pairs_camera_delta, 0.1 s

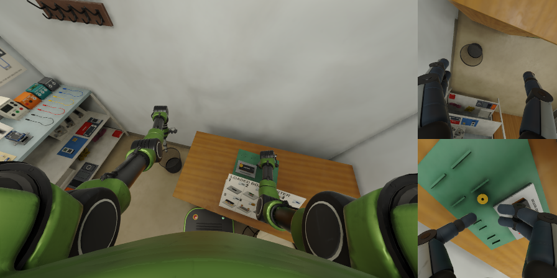R 397 185 1043, -1 53 85, -75 55 -36, 33, tips 0 -26 129, 12 24 131, -12 24 131. L -287 13 994, 0 52 85, -3 85 -52, 126, tips 0 75 145, 12 -74 147, -12 -74 147. Base. Camera 1062, 0 -52 -86

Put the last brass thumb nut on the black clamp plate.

R: position x=+11 y=+5 z=+11 rotation rx=+0.9 ry=-8.1 rz=-14.4 grip=-1 thumb thumb_x=+0 thumb_y=+0 thumb_z=+1 index index_x=+0 index_y=+0 index_z=+0 middle middle_x=+0 middle_y=+0 middle_z=+0 | L: position x=+0 y=+0 z=+0 | base forward=+0 left=+0 turn_left=+0.0
